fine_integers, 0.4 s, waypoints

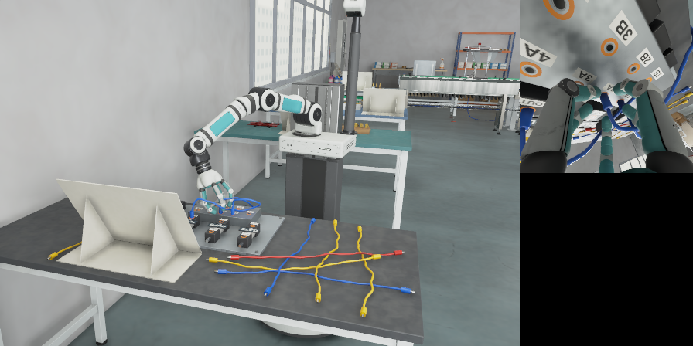R 760 -103 890, 5 45 -89, 9 88 46, 49, tips 0 -27 144, 30 -10 147, 21 29 147, -20 29 147, -30 -9 147. Base. Camera 2124 688 1499, -87 -40 -29, -42 91 1
75974,-10286,88963,1549,30214,7317,4895,0,-2679,14426,2981,-975,14695,2085,2864,14667,-2021,2883,14660,-3010,-943,14687,0,0,0

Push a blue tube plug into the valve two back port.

75950,-11076,90477,1561,30225,7329,5799,0,-3963,14885,2953,-966,14704,1975,2880,14746,-2060,2808,14742,-2997,-922,14702,1,-6,-1
